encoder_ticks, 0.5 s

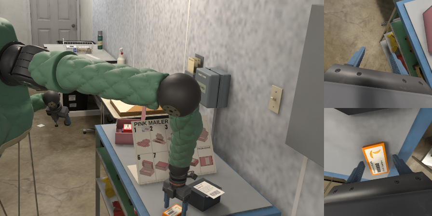R joints 56 99 -106 114 70 -42 39, 345 -689 37, 0 0 -100, -28 -96 0, 78. L joints 21 33 -47 123 6 -96 65, 653 144 141, 55 15 -82, 23 -97 -2, 70. Torso joints 858. Base. Camera -810 -1112 893, 86 38 -33, 42 -90 6
2680,3172,838,3343,2840,1569,2496,78,2287,2426,1516,3450,2121,955,2782,70,858,0,0,2048

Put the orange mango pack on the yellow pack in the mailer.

2672,3160,832,3332,2833,1582,2504,38,2286,2427,1517,3450,2121,955,2783,70,858,0,0,2048
